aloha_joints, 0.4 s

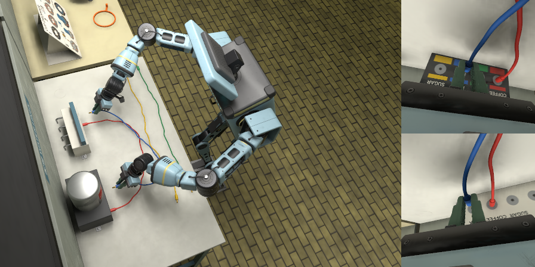R joints 119 39 -117 84 -113 46 -119, 676 -272 64, 55 0 -83, 3 100 2, 13. L joints 109 29 -103 80 -124 56 -113, 685 169 63, 58 0 -81, 0 100 -1, 13. Torso joints 440. Base. Camera 773 802 1725, -30 -40 -87, -91 40 13
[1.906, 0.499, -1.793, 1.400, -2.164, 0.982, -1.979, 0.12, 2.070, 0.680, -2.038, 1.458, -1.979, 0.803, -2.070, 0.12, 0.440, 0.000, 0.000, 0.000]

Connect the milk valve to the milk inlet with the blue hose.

[1.879, 0.424, -1.786, 1.255, -2.135, 0.938, -2.042, 0.00, 2.011, 0.603, -2.015, 1.263, -1.878, 0.740, -2.233, 0.00, 0.440, 0.000, 0.000, 0.000]
